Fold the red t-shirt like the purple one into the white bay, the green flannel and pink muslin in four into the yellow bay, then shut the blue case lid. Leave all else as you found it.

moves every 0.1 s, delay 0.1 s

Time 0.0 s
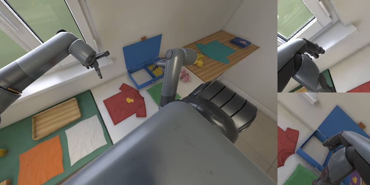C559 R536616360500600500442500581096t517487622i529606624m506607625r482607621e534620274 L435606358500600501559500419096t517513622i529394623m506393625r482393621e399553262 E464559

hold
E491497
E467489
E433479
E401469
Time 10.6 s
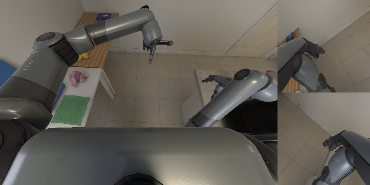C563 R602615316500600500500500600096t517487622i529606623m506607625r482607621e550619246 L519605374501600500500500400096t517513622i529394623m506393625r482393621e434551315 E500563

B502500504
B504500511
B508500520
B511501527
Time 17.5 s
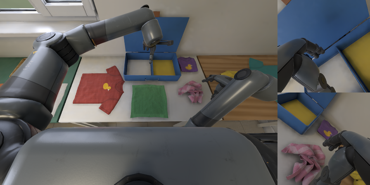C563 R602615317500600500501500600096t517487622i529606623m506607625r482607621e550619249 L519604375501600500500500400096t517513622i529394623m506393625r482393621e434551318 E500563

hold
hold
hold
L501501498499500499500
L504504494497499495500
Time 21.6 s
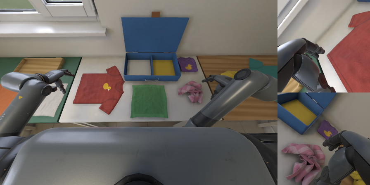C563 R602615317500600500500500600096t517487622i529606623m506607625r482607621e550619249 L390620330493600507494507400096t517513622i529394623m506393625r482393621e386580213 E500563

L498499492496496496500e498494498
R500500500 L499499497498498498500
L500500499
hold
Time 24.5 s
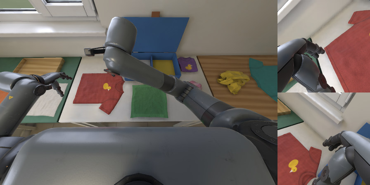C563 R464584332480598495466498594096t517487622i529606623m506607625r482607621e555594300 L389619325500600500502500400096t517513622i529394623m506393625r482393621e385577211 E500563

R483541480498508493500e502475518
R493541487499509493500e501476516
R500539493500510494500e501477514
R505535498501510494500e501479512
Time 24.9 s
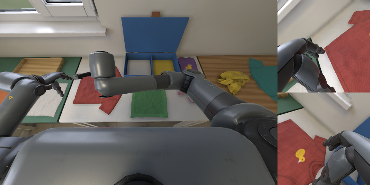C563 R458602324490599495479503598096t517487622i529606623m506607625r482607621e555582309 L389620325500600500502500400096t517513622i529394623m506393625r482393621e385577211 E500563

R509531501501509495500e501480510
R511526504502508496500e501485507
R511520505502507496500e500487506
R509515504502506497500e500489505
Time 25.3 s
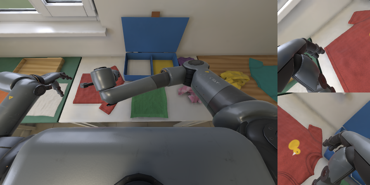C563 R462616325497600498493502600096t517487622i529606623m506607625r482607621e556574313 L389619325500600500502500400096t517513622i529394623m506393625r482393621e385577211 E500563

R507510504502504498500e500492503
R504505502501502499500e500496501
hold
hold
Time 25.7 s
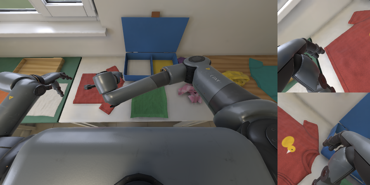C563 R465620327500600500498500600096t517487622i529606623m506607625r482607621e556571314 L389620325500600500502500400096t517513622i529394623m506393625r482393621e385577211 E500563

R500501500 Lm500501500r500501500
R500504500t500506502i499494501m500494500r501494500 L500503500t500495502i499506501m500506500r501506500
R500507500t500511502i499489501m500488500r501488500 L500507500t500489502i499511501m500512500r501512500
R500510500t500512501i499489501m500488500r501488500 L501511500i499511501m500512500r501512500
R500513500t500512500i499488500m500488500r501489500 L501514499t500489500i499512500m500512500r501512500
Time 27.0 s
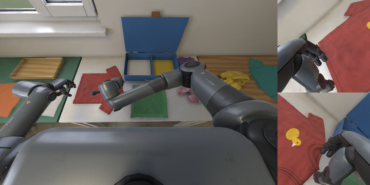C563 R464634326500600500498500600044t517519623i526578624m506581624r485579621e555576312 L389634325500600500502500400045t517484624i526423625m506422625r485421621e388582211 E500563

R500515500t500499500m500499500 L501515499t499500500i500499500m500500499
R500515500m500499500 L500515499i500499500m500499500
R499515499 L500515500t500501500m500499500
R499515499e496503498 L500514500
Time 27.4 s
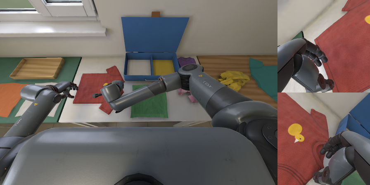C563 R464641326500600500498500600045t517516623i526577625m506579625r485578621e554578311 L389641325500600500502500400043t517483624i526424624m506423624r485422621e389584211 E500563

R500512500 L500512499
R500508501 L501508499
L501504500
R500501499 L500501500
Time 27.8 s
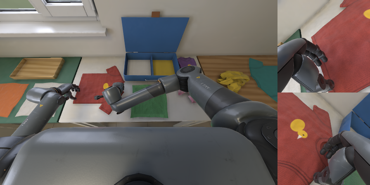C563 R463646326500600500498500600045t517516623i526577625m506578625r485578621e553580310 L390646325500600500502500400045t517484624i526423625m506422624r485422621e391586212 E500563

hold
hold
R499501500 L501501500
R497502500 L501502499
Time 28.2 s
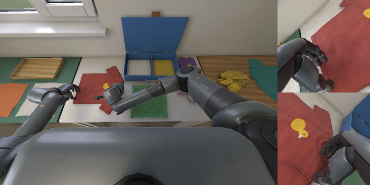C563 R463647326500600500498500600045t517516623i526577625m506578625r485578621e553580310 L390647325500600500502500400045t517484624i526423625m506422624r485422621e391586212 E500563

R495503499 L502503499
R495504499 L502504499
R497506500 L501506500
R499506500 L501506500
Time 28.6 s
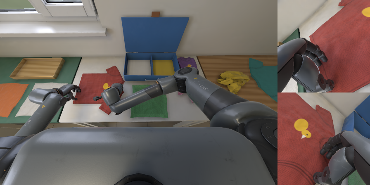C563 R461648326500600500498500600045t517516623i526577625m506578625r485578621e551581309 L390648324500600500502500400045t517484624i526423625m506422624r485422621e391587212 E500563

R500505500 L501505500
R500504500 L500504500
hold
hold
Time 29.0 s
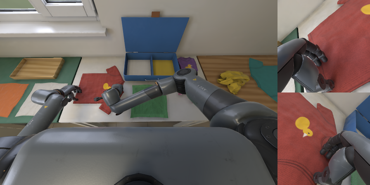C563 R461650326500600500498500600045t517516623i526577625m506578625r485578621e551582309 L390650324500600500502500400045t517484624i526423625m506422624r485422621e392588212 E500563

hold
R500502500 L500502500
R500504500 L500504500
hold
hold
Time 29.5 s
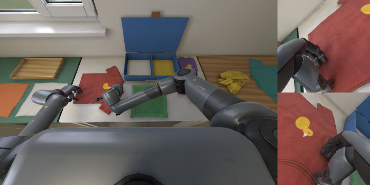C563 R461651326500600500498500600045t517516623i526577625m506578624r485578621e550582309 L390651325500600500502500400045t517484624i526423625m506422624r485422621e392588212 E500563

Rt500505500i499495500m500495500r500495500 Lt500495500i500505500m500505500r500505500
hold
Ri499495500r500495500 Lt500495500r500505500
Rt500504500i499494500m500495500r500494500 Lt500495500i500505500m500505500r500505500
Rt500504500i499494500m500495500r500494500 Lr500505500
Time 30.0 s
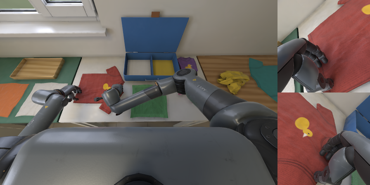C563 R461651326500600500498500600038t517519623i526573625m506574624r485574621e550582309 L390651325500600500502500400037t517481624i526427625m506426624r485427621e392588212 E500563

Rt500504500i499494500r500494500 Lt500496500i500505500m500504500r500505500
Rt500504500i499494500m500495500r501494500 Lt500495500i500505500m500505500r500505500
Rt500505500i499494500m500496500r501494500 Lt500495500i500505500r500505500
Ri499493499m500496500r501494500 Lt500495500i500505500m500504500r500505500
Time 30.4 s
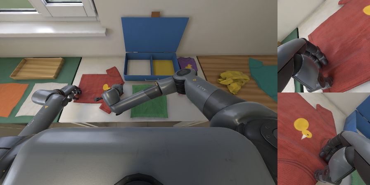C563 R461651326499600500498500600030t517522624i525568625m506568624r486566621e550582309 L390651325500600500502500400029t517477624i525431625m506431624r486433621e392588212 E500563

Rt500505500i499493499m500495500r501494500 Lt500495500i500505500m500505500r500506500
Rt500505500i499493500r501494500 Lt500495500i500505500r500505500
Rt500505500m500496500r501494500 Lt500494500i500505500m500505500r500506500
Rt500506500i499495500m500496500r501494500 Lt500494500i500505500m500505500r501506500
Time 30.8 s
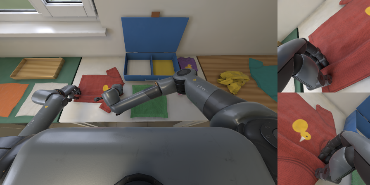C563 R461651326499600500498500600019t517526624i525560625m506563624r486559621e550582309 L390651325500600500502500400018t517472624i525437625m506437624r486439621e392588212 E500563

Rt500506499i499493499m500496500r501494499 Lt500494500i499505500m500505500r501506500
Rt500506499i499493499m500496500r501494499 Lt500494500i499505500m500505500r501506500
Rt500506500i499494500m500496501r501494500 Lt500493500i499506500m500505500r501506500
Ri499494499m500496500 Lt500493499i499506500m500505500r501506500
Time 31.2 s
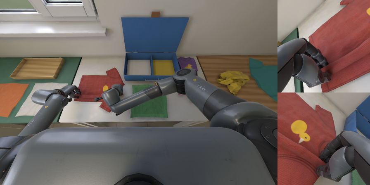C563 R461651326499600500498500600007t517532623i524554625m506558624r487552621e550582309 L390651325500600500502500400007t516466624i524442625m506442625r487446621e392588212 E500563

Rt500504500i499494499m500495500 Lt500493499i499507499m500505500
Rt500506500m500495500 Lt500492499i499507499m500506500
Rt500502499i500498499m500495500 Lt501497499i500503499m500506499
Rm500494499 Lt501495499i500504499m500502499
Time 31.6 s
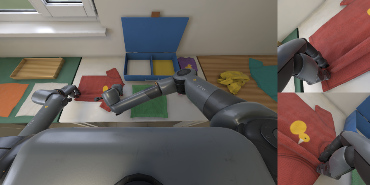C563 R461651326499600500498500600002t517534624i524552625m506553625r487548621e550582309 L390651325500600501502501400000t516463625i524446626m506446625r487452621e392588212 E500563

Rt501510497i500494498m500497498 Lt502482494i499511496m500505497
Rt502522493i499488495m500495497 Lt504471488i499517493m500508495
Rt504532487i498482492m500493495 Lt505463483i498521491m500511495
Rt504535485i498480491m500491495 Li498521490
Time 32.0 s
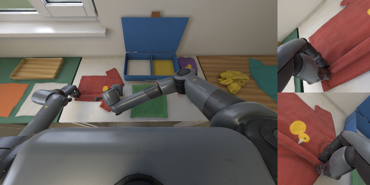C563 R461651326500600500498500600001t517534624i524552625m506552625r487547621e550582309 L390651325500600500502500400000t516463625i524447626m506448625r487452621e392588212 E500563

Rm500490495
hold
hold
Ri498479490
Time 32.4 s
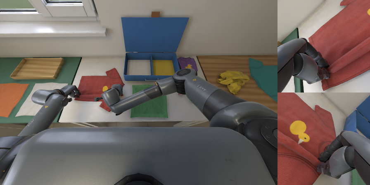C563 R461651326499600500498500600000t517536624i524552625m506553625r487547621e550582309 L390651325500600500502500400000t516461624i524447626m506448625r487452621e392588212 E500563

hold
hold
hold
hold
R501503501
hold
L499503499
hold
hold
R501502500 L499502500
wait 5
R501497502 L499497501
R501492504 L499492502
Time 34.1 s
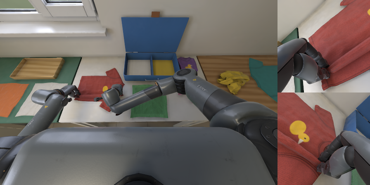C563 R461650326500600500498500600000t517536624i524552625m506553625r487547621e550582309 L390650325500600500502500400000t516461624i524447626m506448625r487452621e392588212 E500563

R500486506e501491505 L499486506
R500481508 L498481509
R499479511 L498479511
R498480513 L497480512
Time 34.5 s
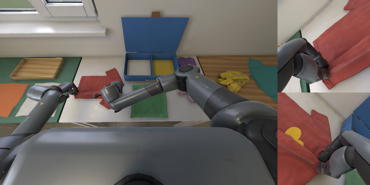C563 R461644329500600500498500600000t517536624i524552625m506553625r487547621e551579310 L390644328500600500502500400000t516461624i524447626m506448625r487452621e390587214 E500563

R497481513 L497480513
R497481513 L497481513
R497481513 L497481513
R497481513e497487506 L496481513
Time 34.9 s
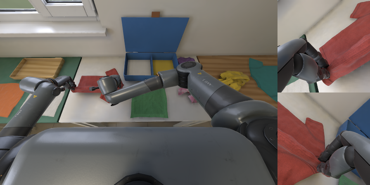C563 R460635335500600500498500600000t517536624i524552625m506553625r487547621e551576312 L389635333500600500502500400000t516461624i524447626m506448625r487452621e387585218 E500563

R497482513e497489505 L496481514
R497482514e497491504 L497482514
R497481515 L497481515
R497481515 L497482514
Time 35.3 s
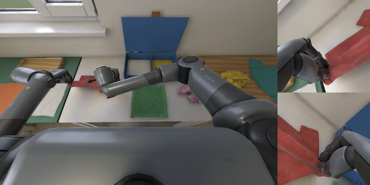C563 R458627341500600500498500600000t517536624i524552625m506553625r487547621e550571314 L387627339500600500502500400000t516461624i524447626m506448625r487452621e384582224 E500563

R497482514 L497482514
R497482514 L497482514
R498482514 L497482514
R498482513 L497482514
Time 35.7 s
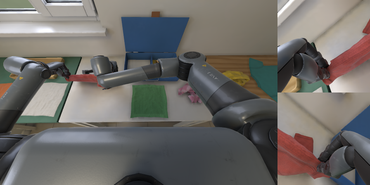C563 R457619347500600500498500600000t517536624i524552625m506553625r487547621e549567315 L386619346500600500502500400000t516461624i524447626m506448625r487452621e381580231 E500563

R498486511 L498485511
R499490508 L499490508
R500495504 L499495504
R500498501
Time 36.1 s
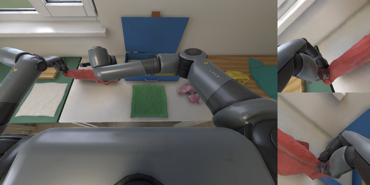C563 R456613351500600500498500600000t517536624i524552625m506553625r487547621e548564316 L385613350500600500502500400000t516461624i524447626m506448625r487452621e379578237 E500563

hold
hold
hold
hold
hold
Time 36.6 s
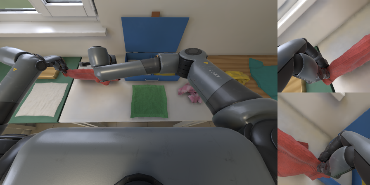C563 R456613351500600500498500600000t517536624i524552625m506553625r487547621e548564316 L385613350500600500502500400000t516461624i524447626m506448625r487452621e379578237 E500563

R500501499503500500500 L500501499503500500500
R500502499506500500500e499497501 L500502499506500500500
R501503497509500500500 L500503498510500500500
R501503497512500500500 L500504497512500500500
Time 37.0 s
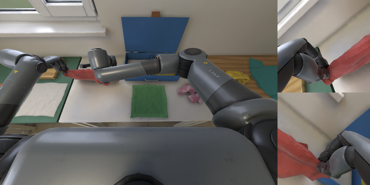C563 R456614351500600505498495600000t517536624i524552625m506553625r487547621e548563316 L385614350500600504502504400000t516461624i524446626m506448625r487452621e380579235 E500563

R501505497513500500500 L500505496513500501500
R500505497513500500500 L500504496514500501500
R500505497513500501500 L500505497513500500500
R501505497513500501500 L500506497513500500500
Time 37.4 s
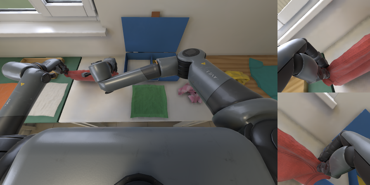C563 R456615351500597524498476597000t517536624i524552625m506554625r487547621e548565316 L385615349499597524502524403000t516461624i524446626m506448625r487452621e386586225 E500563

R501505497513500500500 L500505497513500500500
R501505497514500500500e493501499 L500505497513500500500
R501505497514500500500 L500505497513500501500m500511494
R500505497512500500500 L500505497513500501500
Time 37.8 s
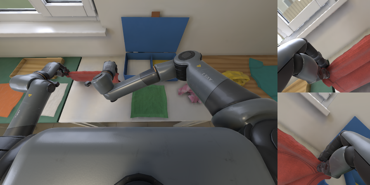C563 R456617350499590543499457590000t516537624i524552625m506554626r487547621e546566315 L384617349500591542502542409000t516461624i524446626m506447625r487452621e393593218 E500563

R500504498510500500500m500488494 L500505497511500500500
R500503499508500500500 L500503498508500500500
L500502499
R501501500
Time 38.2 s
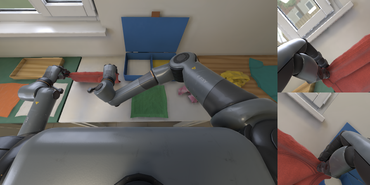C563 R456619350499582557499443582000t516537624i524552625m506554626r487547621e543568314 L384619348499582557501557418000t516460624i524446626m506447625r487452621e399596213 E500563

hold
hold
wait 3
R501502496 L500502497
R501506492 L500506492
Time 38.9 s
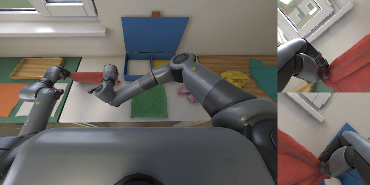C563 R456619350499582557499443582000t516537624i524552625m506554626r487547621e543568314 L384619348499582557501557418000t516460624i524446626m506447625r487452621e399597213 E500563

R500510487 L500510487
R500513484 L500512484
R501514483e495507496 L500514483
R501515484e495506496 L501515483
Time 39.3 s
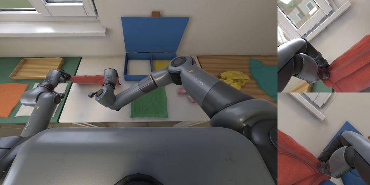C563 R456623345499582557499443582000t516537624i524552625m506554626r487547621e542571313 L384623343499582557501557418000t516460624i524446626m506447625r487452621e401595209 E500563

R501515484 L501516484
R500516484 L500516485
R500516485 L500515485
R501516484 L500516484
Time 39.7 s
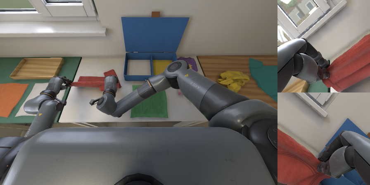C563 R456630338499582557499443582000t516537624i524552625m506554626r487547621e540575311 L385630336499582557501557418000t516460624i524446626m506447625r487452621e402593203 E500563

R501515484 L500516484
R501516484 L500516484
R500515484e494507494 L500516484
R501515484e494508493 L500515484
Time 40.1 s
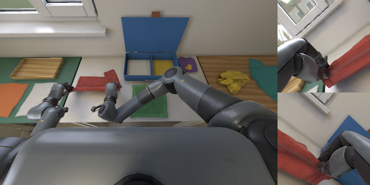C563 R457637331499582557499443582000t516537624i524552625m506554626r487547621e538580307 L385637329499582557502557418000t516460624i524446626m506447625r487452621e403589198 E500563

R500515484e498514490 L501514483
R501515483e502520487 L501514483
R501513482e503522485 L500513483
R501511483e503520485 L500512482
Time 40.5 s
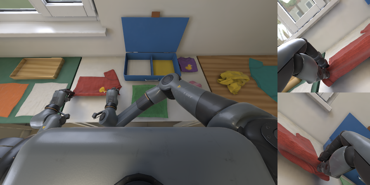C563 R457644323499582557499443582000t516537624i524552625m506554626r487547621e537586303 L385644322499582557502557418000t516460624i524446626m506447625r487452621e404586194 E500563

R500509485e502516487 L500509485
R500507489e502511491 L500506490
Re501506495 L500503495
R501501499 L500501498
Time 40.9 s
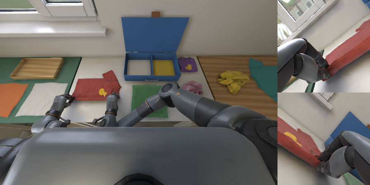C563 R457648317499582557499443582000t516537624i524552625m506554626r487547621e538593298 L385648316499582557502557418000t516460624i524446626m506447625r487452621e403582192 E500563

hold
hold
R500500500 L500500500
Ri498479491m500489494 Lt505467484i498522490m500510494
Rt503521491i499489495m500497496r499508501 Lt504479491i499512495m500502497r499493501
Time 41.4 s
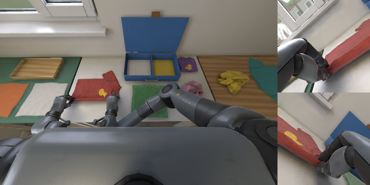C563 R457648317499582557499443582000t516537624i524552625m506554626r487547621e538594297 L385648315499582557502557418000t516460624i524446626m506447625r487452621e403582191 E500563

R500499499t501498498i501509499m500510498r498519501e503504497 L500499500t502504498i501490500m500486500r498480502
Rt500481500i502521501m500521500r498527500e505507495 Lt501523500i502480499m500480500r497471501
R501499500t501477500i502526499m500519500r498520500 L500498499t501527500i502480499m500483499r498481499
R501499499m500515500r499509499e504505496 Li502483498m500486499
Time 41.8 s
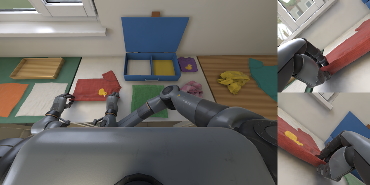C563 R457648316499582557499443582021t517529623i525564626m506568625r486569622e539595296 L385648315499582557502557418020t517470624i525434625m506432625r485430623e403582191 E500563

R500498499t500491500i501509499r499506499e505507494 L501499499t500509500i501492500m500492500r500495498
Rt499494500m500503500e504507494 L501500499t500505500i500497500
R499500499t499495500 L500500499t500505500
R500500499t499495500 L500500499r500499500
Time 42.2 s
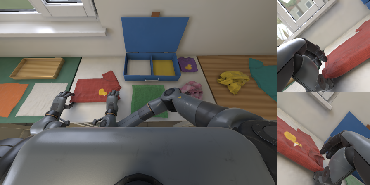C563 R457647316499582557499443582043t517518623i526578625m506577624r485577621e540598294 L385647315499582557501557418043t517482623i526422625m506422625r485423621e403581191 E500563

R500499499 L500499499
R500499499t500495500i500499500
R500499499 L500499499t499503500
R500499499e503504496 L500499499
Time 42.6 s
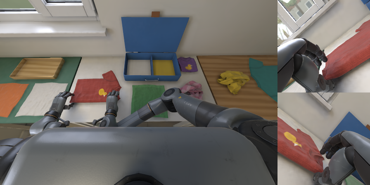C563 R457647316499582557499443582046t517515623i526578625m506578624r485578621e541598294 L385647314499582557502557418046t517485623i526422625m506422625r485422621e403581190 E500563

R500499499t500498501e504506494
hold
Rt500500501 Lt500500501
Lt500499501
